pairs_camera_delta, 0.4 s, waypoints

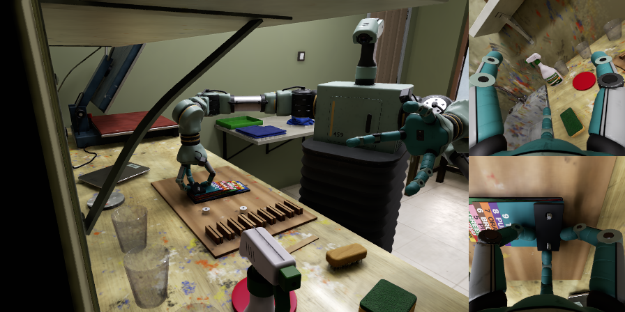R -129 101 969, 4 95 32, -100 3 6, 39, tips 0 -27 133, 26 16 132, -21 12 133. L 280 -17 536, -88 24 -41, -45 -13 88, 142, tips 0 82 147, 71 -41 147, -71 -41 147. Base. Camera 445, -1 -95 -32

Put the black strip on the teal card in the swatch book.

R: position x=+0 y=+0 z=+0 rotation rx=+0.0 ry=+0.0 rz=-0.1 grip=+14 thumb thumb_x=+0 thumb_y=-6 thumb_z=+1 index index_x=+7 index_y=+3 index_z=+7 middle middle_x=-8 middle_y=+5 middle_z=+1 | L: position x=+0 y=+0 z=+0 rotation rx=-0.1 ry=+0.0 rz=+0.1 | base forward=+0 left=+0 turn_left=+0.0
